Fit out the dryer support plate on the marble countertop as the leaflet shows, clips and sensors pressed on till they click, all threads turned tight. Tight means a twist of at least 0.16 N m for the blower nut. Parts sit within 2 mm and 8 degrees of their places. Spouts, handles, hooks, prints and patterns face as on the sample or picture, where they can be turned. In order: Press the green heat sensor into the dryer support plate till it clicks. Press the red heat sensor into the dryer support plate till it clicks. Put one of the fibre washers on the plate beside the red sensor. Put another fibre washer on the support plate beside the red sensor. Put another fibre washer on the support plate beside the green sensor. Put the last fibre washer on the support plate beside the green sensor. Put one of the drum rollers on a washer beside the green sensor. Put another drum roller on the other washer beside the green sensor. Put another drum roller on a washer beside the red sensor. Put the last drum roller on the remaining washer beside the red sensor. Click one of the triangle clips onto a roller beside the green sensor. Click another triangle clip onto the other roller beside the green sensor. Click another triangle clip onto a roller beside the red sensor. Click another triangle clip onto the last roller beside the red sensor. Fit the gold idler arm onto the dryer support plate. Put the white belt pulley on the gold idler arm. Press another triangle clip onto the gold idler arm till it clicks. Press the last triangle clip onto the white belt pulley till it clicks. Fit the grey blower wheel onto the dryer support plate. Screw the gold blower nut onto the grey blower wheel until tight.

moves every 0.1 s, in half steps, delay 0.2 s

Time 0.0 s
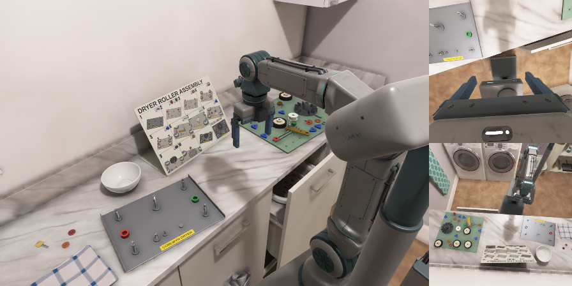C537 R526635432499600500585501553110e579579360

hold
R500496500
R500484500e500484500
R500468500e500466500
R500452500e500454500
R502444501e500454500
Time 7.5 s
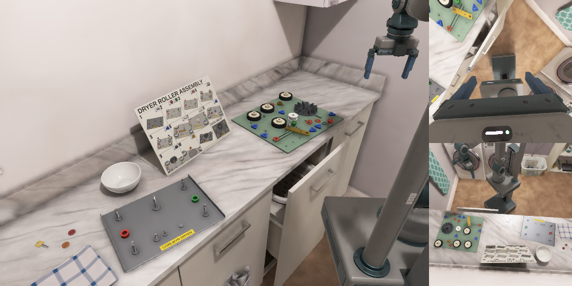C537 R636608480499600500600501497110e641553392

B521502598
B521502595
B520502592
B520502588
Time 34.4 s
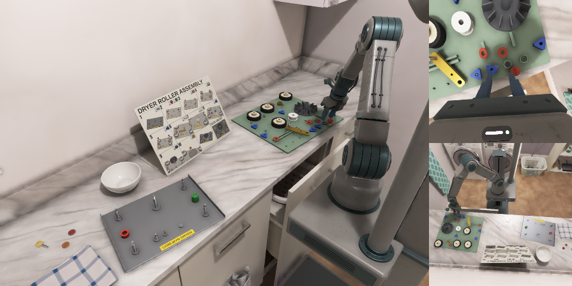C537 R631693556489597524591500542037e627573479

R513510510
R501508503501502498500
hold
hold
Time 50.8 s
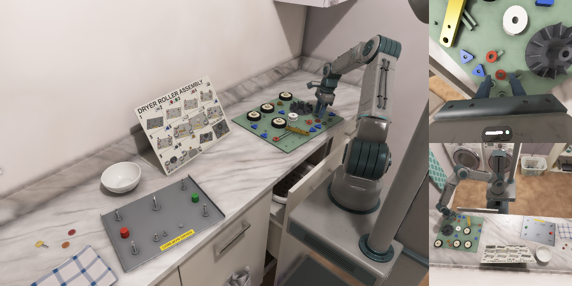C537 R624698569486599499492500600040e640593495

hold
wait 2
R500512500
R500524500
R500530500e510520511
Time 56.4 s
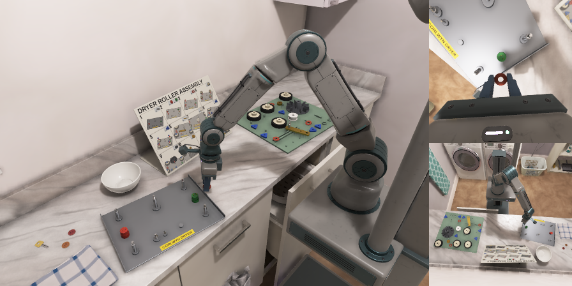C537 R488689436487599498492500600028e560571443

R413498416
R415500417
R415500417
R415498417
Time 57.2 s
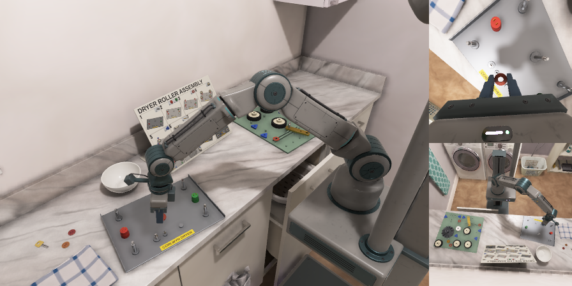C537 R450689399487599498492501600028e536591426

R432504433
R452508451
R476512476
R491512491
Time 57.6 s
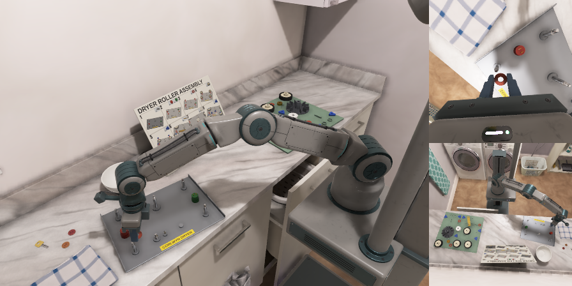C537 R435690384487599499492500600028e526609413

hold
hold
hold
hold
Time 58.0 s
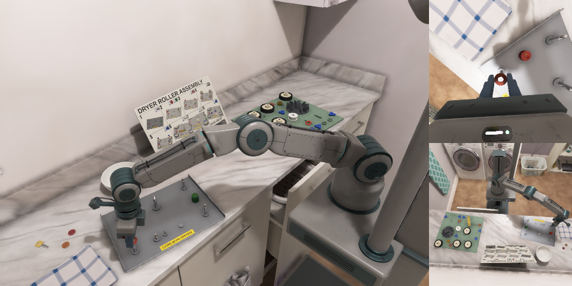C537 R433692382486599499492500600028e524616410

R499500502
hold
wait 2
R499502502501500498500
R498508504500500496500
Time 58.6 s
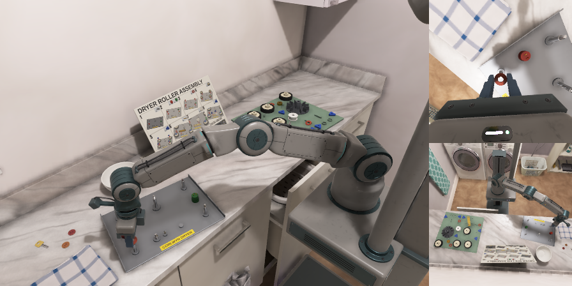C537 R433692382486599499492500600028e523616410

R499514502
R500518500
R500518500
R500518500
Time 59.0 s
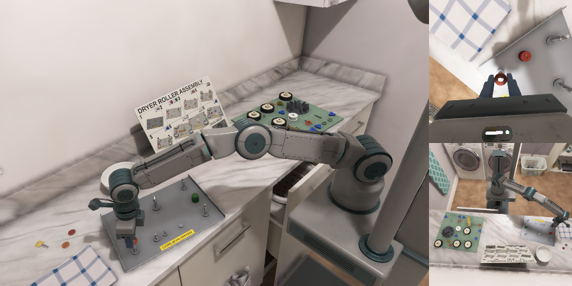C537 R433694383488599499492500600028e523618410

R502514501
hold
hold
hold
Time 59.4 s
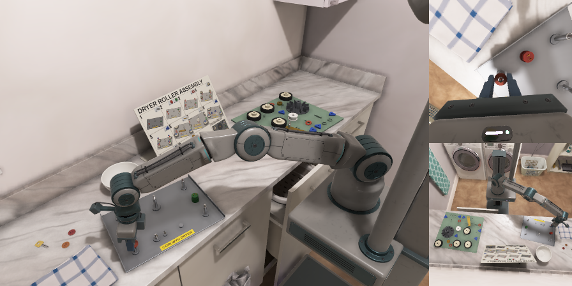C537 R433697383488599499492500600028e522620410

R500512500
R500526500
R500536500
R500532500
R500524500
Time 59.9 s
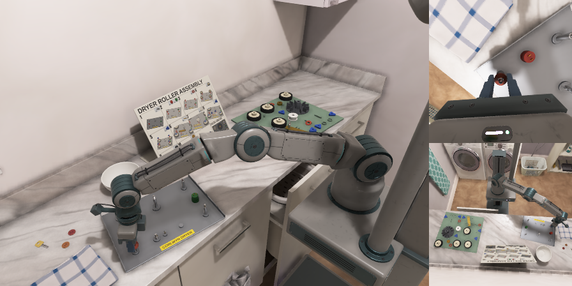C537 R433698383488599499492500600028e522621410

R500514500500500500510
R499506502
hold
R502500501
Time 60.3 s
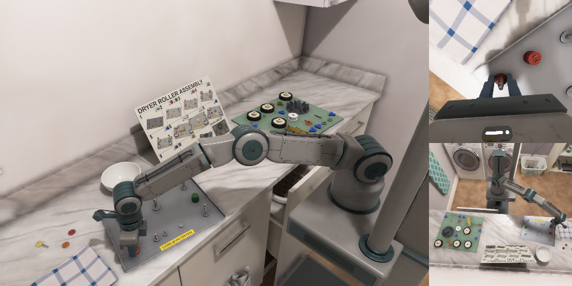C537 R433705383488599499492500600036e521624409

hold
hold
hold
R500476500
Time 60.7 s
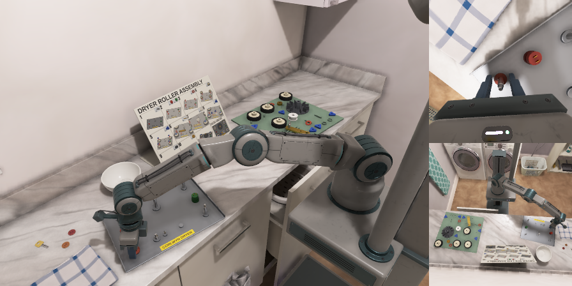C537 R433705383488599499492500600038e521624410

R501452503
R509424515500502500500
R521418536502506501500
R538440566501510503500
R554474589501514503500e541402565
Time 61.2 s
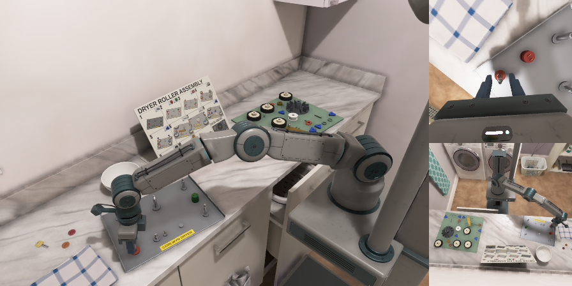C537 R433697384488599499492500600038e522619410

R561496603501516503500e543412568
R561500603503516503500e546424558
R562500601503516503500
R563500602504516502500
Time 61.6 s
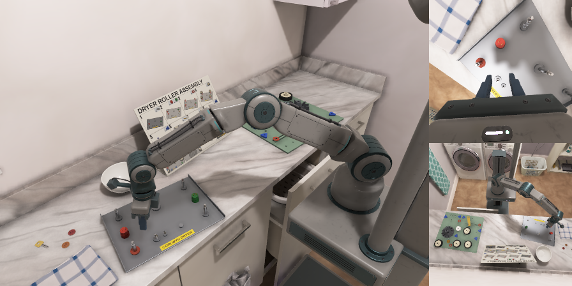C537 R443689400486599501501499600038e530599422

R562500601502516501500
R562500601502516501500
R562500601501516503500
R562500601503516503500
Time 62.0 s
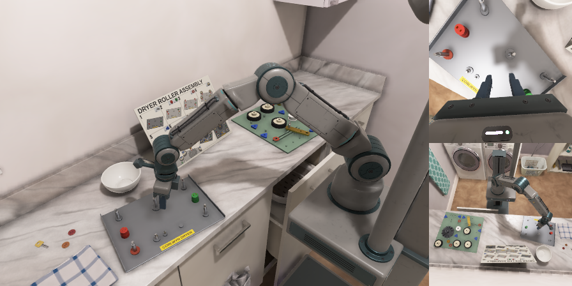C537 R455689420484599505513497599038e540587431

R561500603503516503500
R561498603503516503500
R562500601501516503500
R562500601502518501500
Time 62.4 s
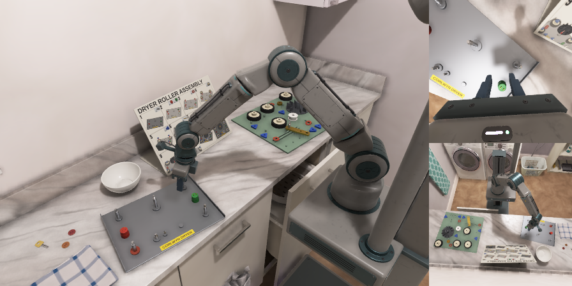C537 R466689438482598507522497597038e549579439

R562500601504518502500
R562500601503516503500
R562500601503516503500
R561500603503516503500
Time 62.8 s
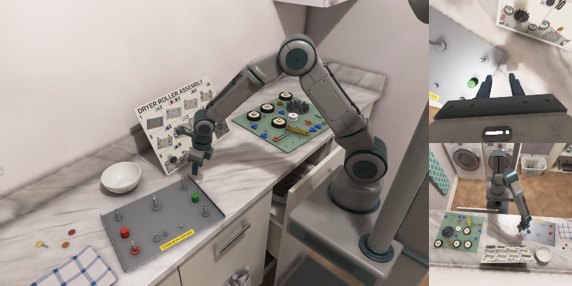C537 R480689462482598512535496593038e557574445

R559500602503516503500
R562500601501516503500
R562498601501516503500
R562500601503516503500
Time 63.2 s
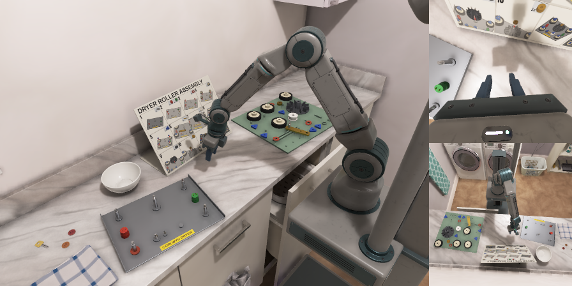C537 R491689480481597515545495589038e564571452

R560500600503516503500
R560500600504516502500
R561500603503516503500
R561500603503516503500
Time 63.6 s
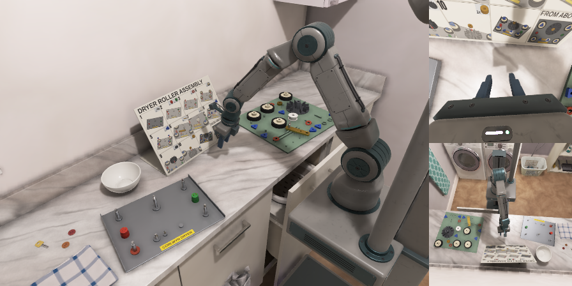C537 R505689503480596519556495583038e571571459

R561500603503516503500e535510549
R560500600501516503500
R560500600501518503500
R562500601503518503500
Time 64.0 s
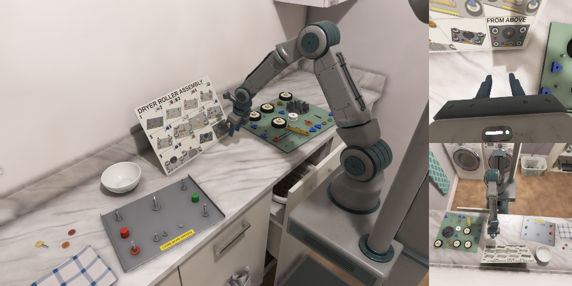C537 R517689524480595523565495576038e577572468

R559500602503516503500
R561500603503516503500
R561500603503516503500
R560500600504516502500
